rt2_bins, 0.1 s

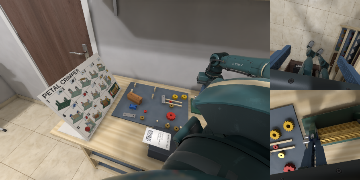R 214 -692 115, -1 1 -100, -86 -51 0, 4. L 360 329 298, 0 0 -100, 49 -87 0, 110. Base. Head -42 41. Camera 92 -56 586, 56 -51 -66, -67 -74 0

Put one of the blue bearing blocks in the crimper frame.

0 128 128 126 128 128 128 255 128 128 128 128 128 128 0 128 128 128 128 128
